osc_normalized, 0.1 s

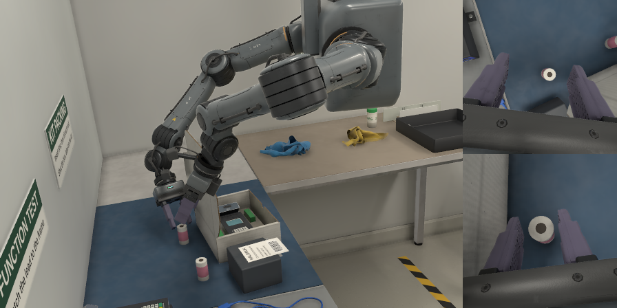R 521 13 70, -29 60 -74, 90 43 0, 42. L 464 250 232, 48 -13 -87, -26 -97 0, 70. Base. Camera 311 1341 797, 3 -93 -37, -100 1 -10

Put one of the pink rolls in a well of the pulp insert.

[0.000, 0.004, -0.021, 0.000, 0.000, 0.000, 0.10, 0.000, 0.000, 0.000, 0.000, 0.000, 0.000, -0.48, 0.000, 0.000, 0.000]
